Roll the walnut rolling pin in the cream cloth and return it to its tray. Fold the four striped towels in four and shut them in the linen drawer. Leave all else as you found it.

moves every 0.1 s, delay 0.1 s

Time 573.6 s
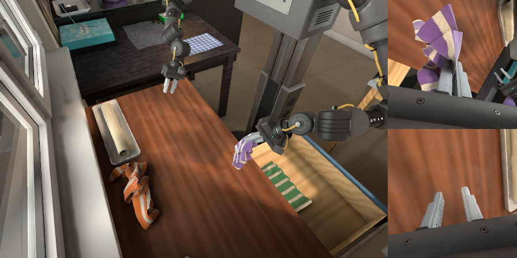C549 R468673461468587463422453458031e476599551 L549660373436573525440433543004e655609361

L517502525501511499500
L519502527501512499500
L519503528501512499500
L519504528501512499500
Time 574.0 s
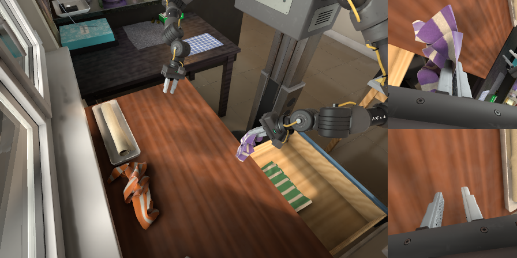C549 R468673461468587463422453458031e476599551 L556660383443574536447433552004e657607360

L517505527500512499500
L516505525500511499500
L514505523501510499500
L512507522501508499500
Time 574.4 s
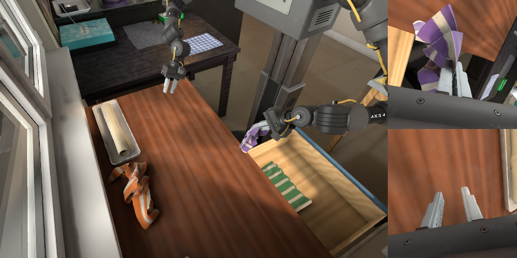C549 R468673461468587463422453458031e476599551 L563662394450574545455434559004e659606361

L509509520501506500500
L509514520501506500500
L509517519502505500500
L508520519501505500500
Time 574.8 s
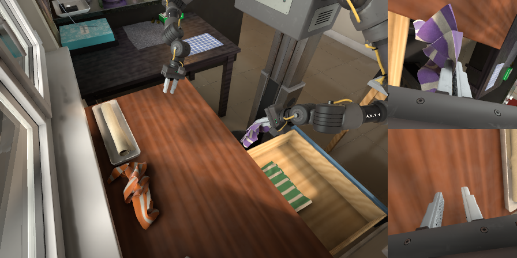C549 R468673461468587463422453458031e476599551 L568666402455574551460433562004e659608363

L507521518501505500500
L506523516501505500500
L505524513501504500500
L504524510501503501500
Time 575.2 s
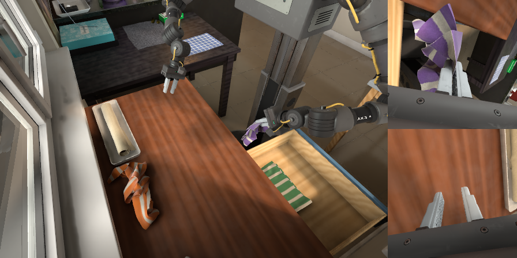C549 R468673461468587463422453458031e476599551 L571675410459573555465431564004e659612369

L503523506500503500500
L502523502
L501523498
L503525495
